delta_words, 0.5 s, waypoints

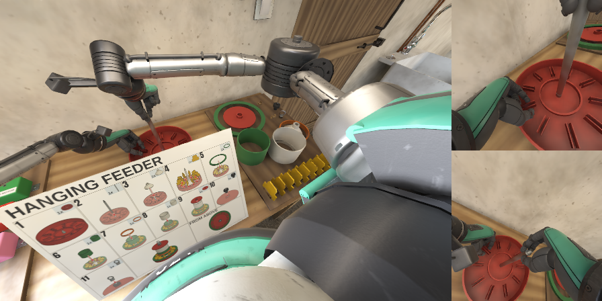R -236 320 365, -2 100 2, -27 -3 96, 4, tips 14 41 124, 24 60 125, 6 61 124, -10 41 57, -22 41 52. L -323 489 364, 42 91 0, 4 -2 -100, 6, tips 15 -32 124, 16 -62 125, 6 -44 74, -10 -40 66, -22 -39 60. Base. Head -31 50. Camera 517, 2 80 60, 100 -3 0

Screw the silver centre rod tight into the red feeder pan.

R up 1 away 1 cw 16 tipright 1 close 4t504513495i498493497m500496498r500502499l500501499 L right 0 ccw 1 close 1t500500500i500500500m501500500r501500500l500500500 B500500500
